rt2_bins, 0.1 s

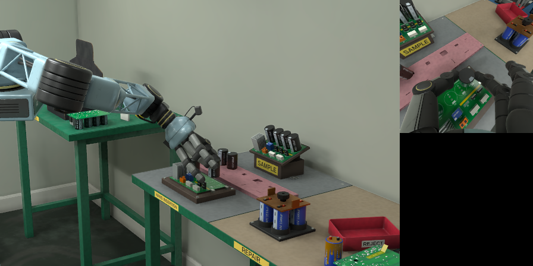R 706 -90 104, 73 -20 -65, -28 -96 -1, 31, tips 0 -28 176, 30 95 176, 0 26 178, -30 94 176. Base. Camera 537 -2034 748, 6 96 -27, 100 -7 0

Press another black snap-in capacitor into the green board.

0 128 126 125 128 126 122 227 128 128 128 128 128 128 128 128 128 128 128 128 128 128 128
